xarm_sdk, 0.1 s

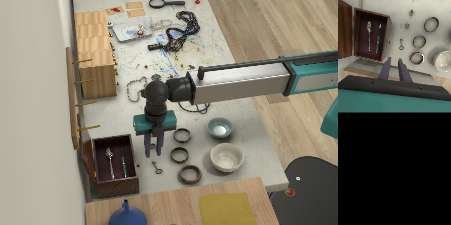R 567 642 159, 4 4 -100, -65 -76 -6, 26. Camera -33 1454 1390, 38 -58 -72, -83 -56 1
arm.set_servo_cartesian([566.6, 642.2, 159.2, -176.7, 0.1, -40.6])
arm.set_gripper_position(172)

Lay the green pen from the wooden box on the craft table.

arm.set_servo_cartesian([616.8, 656.4, 143.0, -176.2, 0.0, -44.6])
